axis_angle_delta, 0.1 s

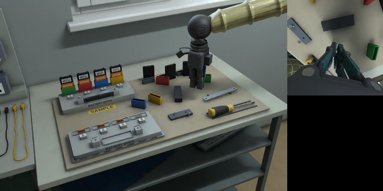R 711 -274 82, 0 -1 -100, 33 -94 1, 5. Base. Camera 70 503 667, 66 -52 -54, -64 -76 -5

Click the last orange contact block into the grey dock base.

position: 1.1 6.4 0.3; rotation: 0.05 -0.02 1.00 10.5; gripper: 0.0
base: 0.0 0.0 0.0
